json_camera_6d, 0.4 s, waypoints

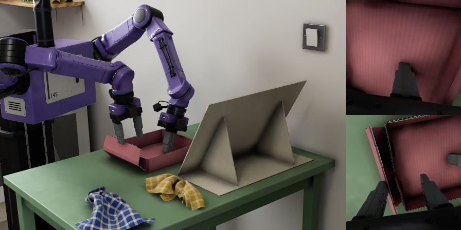R -139 70 1843, 13 92 36, 77 -32 55, 62. L -21 119 1957, -23 97 6, 75 14 64, 0. Base. Camera 685, -3 -96 -28
{"right": {"position": [-0.139, 0.070, 1.843], "rotation": [-0.628, -0.204, 0.751, 0.767, -0.324, 0.553], "gripper": 0.062}, "left": {"position": [-0.021, 0.119, 1.957], "rotation": [-0.614, -0.197, 0.765, 0.754, 0.139, 0.641], "gripper": 0.000}, "base": [0.000, 0.000, 0.000]}

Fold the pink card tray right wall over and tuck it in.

{"right": {"position": [-0.192, 0.075, 1.797], "rotation": [-0.628, -0.206, 0.750, 0.774, -0.260, 0.577], "gripper": 0.062}, "left": {"position": [-0.024, 0.132, 1.959], "rotation": [-0.612, -0.207, 0.763, 0.753, 0.142, 0.642], "gripper": 0.000}, "base": [0.000, 0.000, 0.000]}
